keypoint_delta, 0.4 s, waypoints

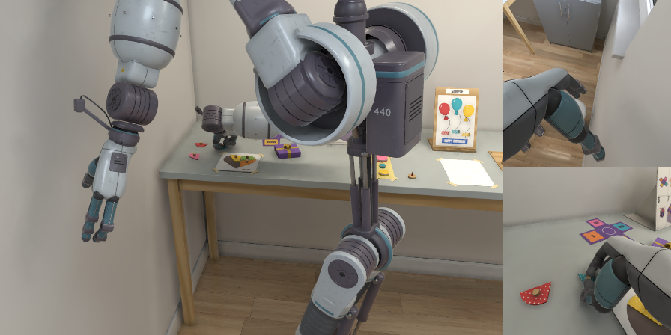R -138 781 1734, -27 90 35, 79 0 62, 0, tips 24 45 133, 27 72 135, 9 54 83. L -368 516 832, -57 80 21, -27 -42 87, 119, tips 21 14 152, 30 -130 154, 6 -130 154. Base. Camera 788, -1 45 89, 100 2 0

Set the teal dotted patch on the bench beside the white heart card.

R500504501496499495503499501t500502499i500497499m500500500 L500500500 B500500500
